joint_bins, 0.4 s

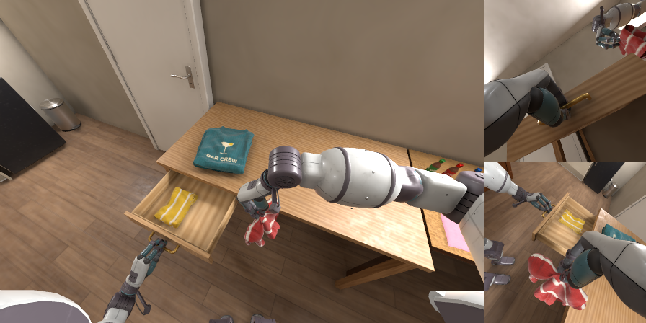R joints 63 47 -80 133 58 -75 17, 385 -54 958, -12 -27 -96, 38 87 -29, 0, tips 20 47 153, 34 60 154, 6 62 155. L joints -21 18 9 75 -14 72 33, 349 351 717, 88 -40 -25, -23 10 -97, 0, tips 21 -49 152, 28 -61 153, 7 -58 151. Torso joints 569. Base. Head 0 49. Camera 106 1 1546, 66 0 -75, 0 -100 0

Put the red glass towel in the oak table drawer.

117 102 116 102 109 124 131 0 128 128 128 128 128 128 128 128 128 128 128 128 128 128 128 128 1 128 128 128 128 128 128 128 128 128 128 128 128 128 128 128
